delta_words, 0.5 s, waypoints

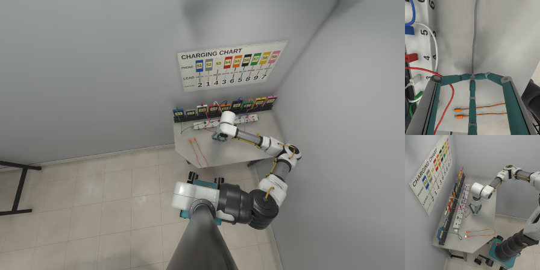R 107 1037 373, -10 99 -3, -23 -5 -97, 9, tips 0 -11 198, 9 7 198, -9 5 198. Base. Camera 1077, 0 93 36, 100 0 0

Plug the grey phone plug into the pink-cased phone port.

R right 49 up 50 away 2 cw 15 tipleft 1 close 9t500505498i492494497m505496498 B500500500
